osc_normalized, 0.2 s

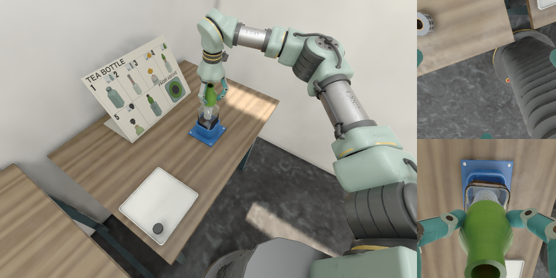R 495 -533 211, 0 0 -100, -79 62 0, 48, tips 0 -33 146, 27 16 146, -27 16 146. L 431 140 310, 0 0 -100, 0 -100 0, 142, tips 0 82 147, 71 -41 147, -71 -41 147. Base. Camera 288 -21 682, 22 -56 -80, -91 -41 4

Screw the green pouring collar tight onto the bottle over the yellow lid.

[0.002, 0.002, -0.001, 0.000, 0.001, -0.643, 0.54, 0.000, 0.000, 0.000, 0.000, 0.000, 0.000, 0.000, 0.000, 0.000, 0.000, 0.000, 0.000, 0.000, 0.000, 0.000, -1.00, 0.000, 0.000, 0.000, 0.000, 0.000, 0.000, 0.000, 0.000, 0.000, 0.000, 0.000, 0.000]
